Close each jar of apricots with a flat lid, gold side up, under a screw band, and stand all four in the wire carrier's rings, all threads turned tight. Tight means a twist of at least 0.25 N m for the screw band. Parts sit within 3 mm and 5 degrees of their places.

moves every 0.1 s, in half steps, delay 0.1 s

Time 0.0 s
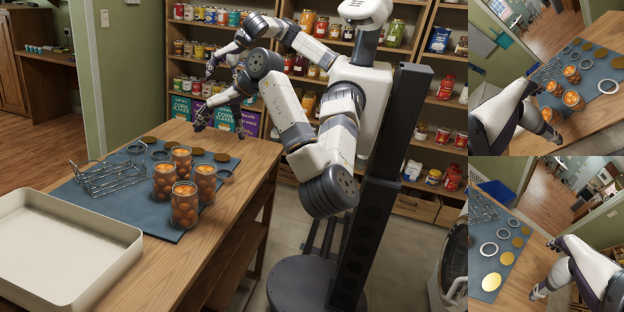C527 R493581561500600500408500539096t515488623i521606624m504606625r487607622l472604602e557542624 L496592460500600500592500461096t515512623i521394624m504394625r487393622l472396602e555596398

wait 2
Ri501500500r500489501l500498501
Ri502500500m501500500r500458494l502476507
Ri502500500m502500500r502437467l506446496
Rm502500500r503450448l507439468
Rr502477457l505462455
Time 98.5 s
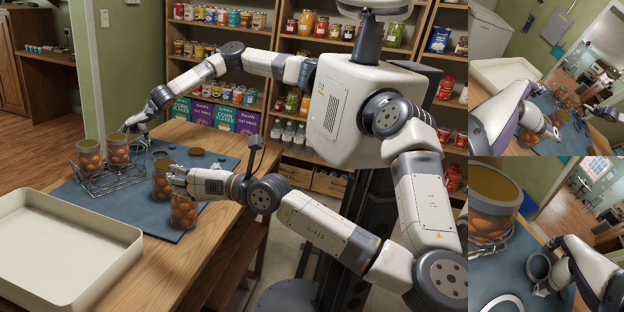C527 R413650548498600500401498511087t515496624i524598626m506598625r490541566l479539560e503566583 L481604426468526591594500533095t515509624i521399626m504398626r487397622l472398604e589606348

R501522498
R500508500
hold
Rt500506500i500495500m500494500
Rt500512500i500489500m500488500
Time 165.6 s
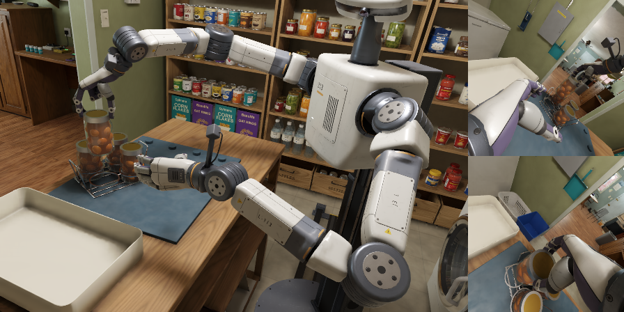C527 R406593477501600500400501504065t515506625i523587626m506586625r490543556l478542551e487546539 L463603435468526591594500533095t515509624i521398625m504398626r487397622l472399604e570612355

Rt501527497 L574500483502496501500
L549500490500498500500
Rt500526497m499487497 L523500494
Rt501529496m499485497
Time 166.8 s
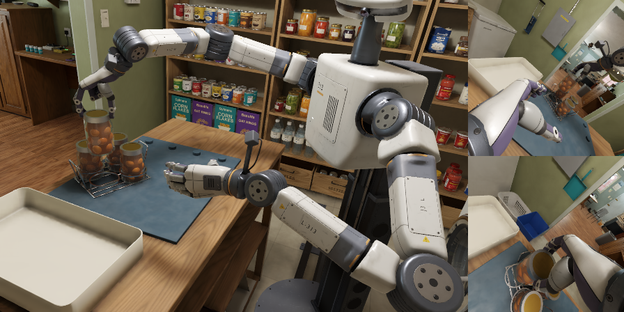C527 R406593477500600500400500504065t515506624i524587626m506586625r490543556l478542551e487546539 L479604431465526590593500537095t515509624i521398625m504398626r487397622l472399604e586611351

Rt502534495
hold
R502502501
R502522501
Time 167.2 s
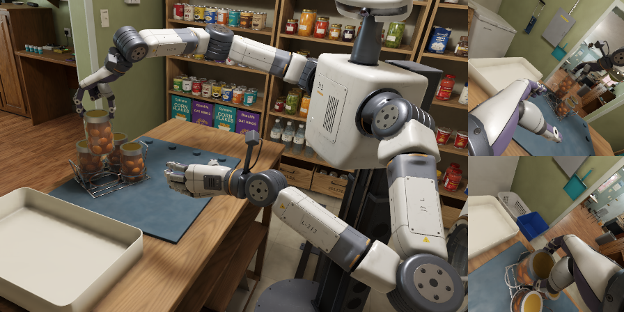C527 R406593477500600500400500504065t515506624i524587626m507586625r490543556l478542551e487546539 L480604431465526590593500537095t515509624i521398625m504398626r487397622l472399604e586611351

R502548501
R502574501
R501584502
R502576501498500501500
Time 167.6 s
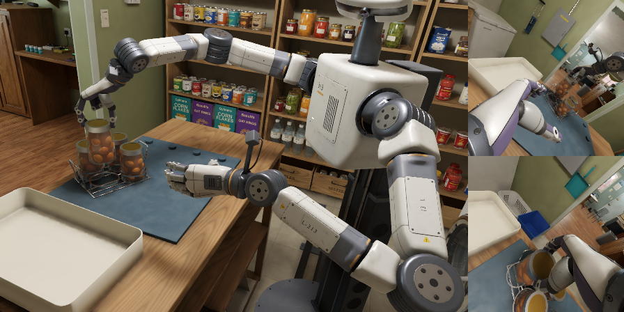C527 R406605477500600500400500504065t515506624i524587626m507586625r490543556l478542551e486553540 L480604431465526590593500537095t515509624i521398625m504398626r487397622l472399604e586611351

R502560501
R504552501
R504544501500500500500t503533495
R502538501
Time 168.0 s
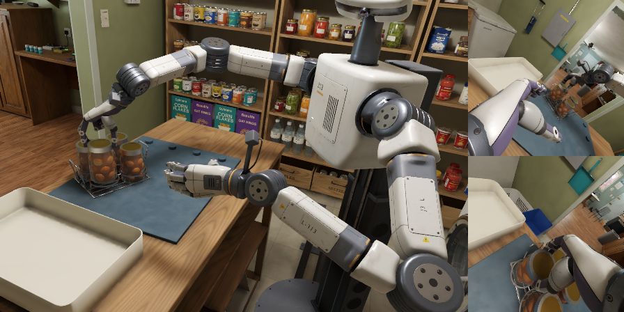C527 R406618478500600499400500504065t515506624i524587626m507586625r490543556l478542551e486558540 L480604431465526590593500537095t515509624i521398625m504398626r487397622l472399604e586611351

R500528500
R502520499
R502516499t501521499i499490500m499490499
Rt500503500i500498500m500498500
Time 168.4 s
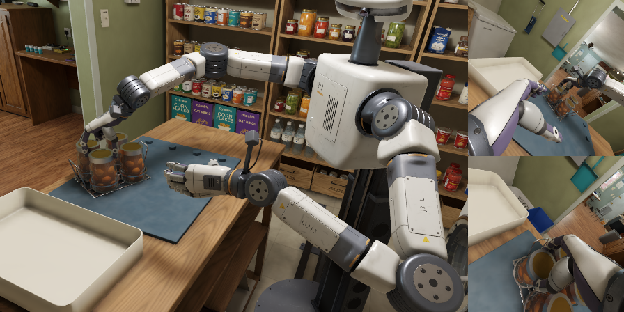C527 R406625478500600499400500504065t515506624i524587626m507586625r490543556l478542551e485561540 L479604431465526590593499537095t515509624i521398625m504398626r487397622l472399604e586611351

Rt500498500i500502500m500502500
R502502501t500497500i500504500m500504500
Rt500493500i500508500m500508500r500499501l500499501
Ri500507500r500499502
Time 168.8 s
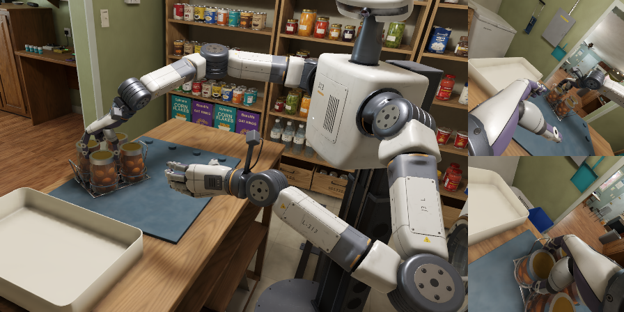C527 R407626477500600499400500504071t515503624i524589626m506588625r490543556l478542551e485562539 L480604431465526590593500537095t515509624i521398625m504398626r487397622l472399604e586611351

Rt500497500i500502500m500504500r500498506l501498505
Rr500499504l500499503
Rt500501500l501499506
Rt500501500r500498503
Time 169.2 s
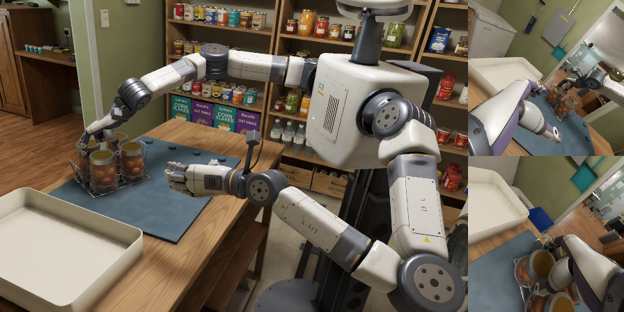C527 R407626478500600499400500504082t515498624i523594626m506595626r490541561l478540555e485562539 L480604431465526590593500537095t515509624i521398625m504398626r487397622l472399604e586611351

Rr500498503l501499504
Rr500499503
Rr500500502
hold
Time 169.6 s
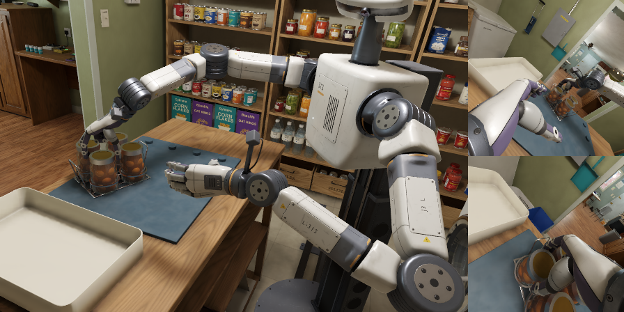C527 R407626478500600499400500504081t515499625i523594626m506595626r490539565l479539560e485562539 L480604431465526590593500537095t515509624i521398625m504398626r487397622l472399604e586611351

Rr500501501
R498502501r500501501
hold
hold
hold
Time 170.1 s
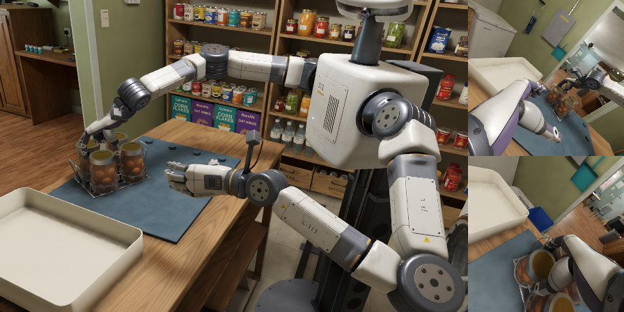C527 R406627478500600499400500504081t515499625i523594626m506595626r490540566l479539560e485562539 L480604431465526590593500537095t515509624i521398625m504398626r487397622l472399604e586611351

R501480498
R502460499
R510436501
R525426501
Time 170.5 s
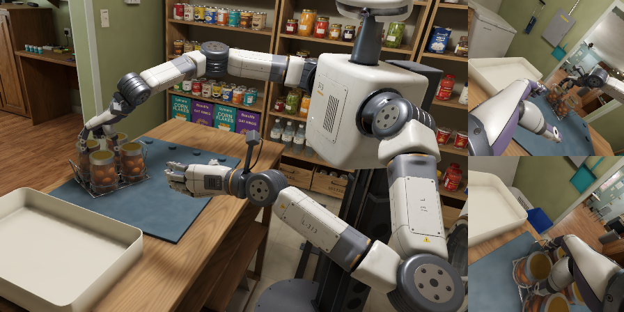C527 R407622478500600499400500504081t515499625i523594626m506595626r490540566l479539560e485560540 L480604431465526590593500537095t515509624i521398625m504398626r487397622l472399604e586611351

R546424501
R566436501
R575444502
R573450501
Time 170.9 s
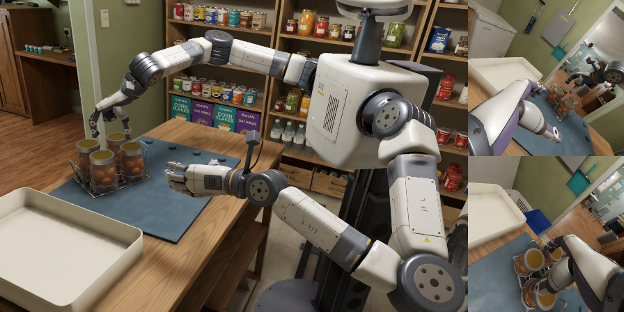C527 R417607478500600499400500504081t515499625i523594626m506595626r490540566l479539560e487552546 L480604431465526590593500537095t515509624i521398625m504398626r487397622l472399604e586611351

R560460502e513468527
R544472501e511472518
R523486501
hold
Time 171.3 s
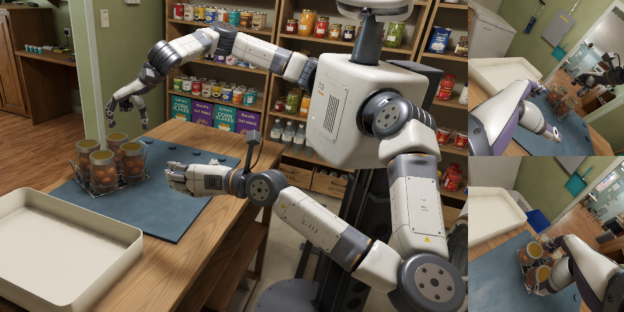C527 R429599478499600499400499504081t515499624i523594626m506595626r490540566l479539560e490545553 L480604431465526590593500537095t515509624i521398625m504398626r487397622l472399604e586611351

hold
hold
hold
hold
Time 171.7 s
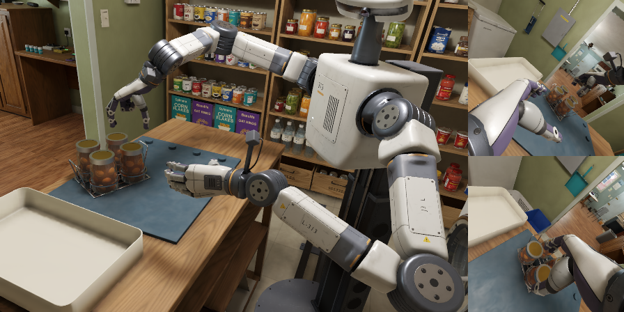C527 R429599478500600499400500504081t515499625i523594626m506595626r490540566l479539560e490544553 L480604431465526590593500537095t515509624i521398625m504398626r487397622l472399604e586611351

hold
R500500500
hold
hold
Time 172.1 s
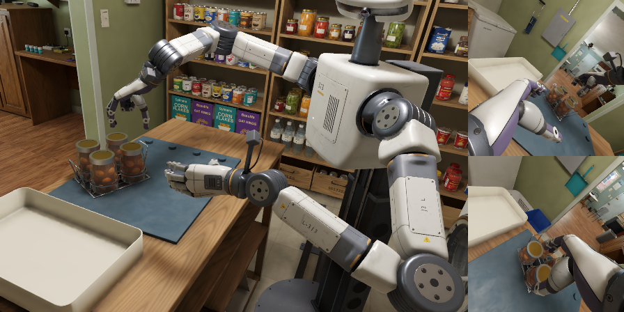C527 R429599478500600499400500504081t515499625i523594626m506595626r490540566l479539560e490544553 L480604431465526590593500537095t515509624i521398625m504398626r487397622l472399604e586611351

hold
hold
hold
hold
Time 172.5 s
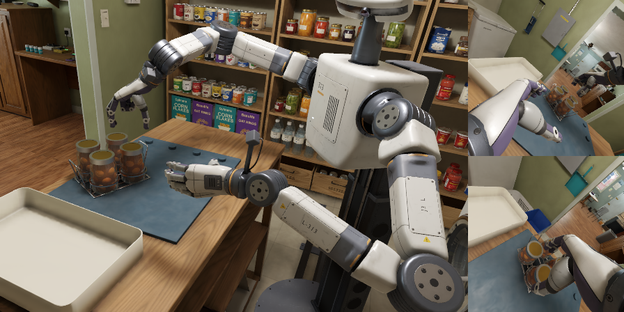C527 R429599478500600499400500504081t515499625i523594626m506595626r490540566l479539560e490544553 L480604431465526590593500537095t515509624i521398625m504398626r487397622l472399604e586611351

done
